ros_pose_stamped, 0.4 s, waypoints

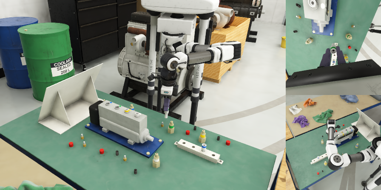R 662 69 214, 0 0 -100, -100 -7 0, 19. Base. Camera 1612 250 809, -83 -26 -48, -30 95 1
pose: {position: {x: 0.6618, y: 0.0690, z: 0.2143}, orientation: {x: 0.731, y: -0.682, z: 0.000, w: 0.002}}
gripper: {position: 0.0194}
base: {forward: 0.0000, left: 0.0000, turn_left: 0.000}

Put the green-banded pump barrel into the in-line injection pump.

pose: {position: {x: 0.6608, y: -0.0747, z: 0.2424}, orientation: {x: 0.731, y: -0.682, z: 0.002, w: 0.003}}
gripper: {position: 0.0005}
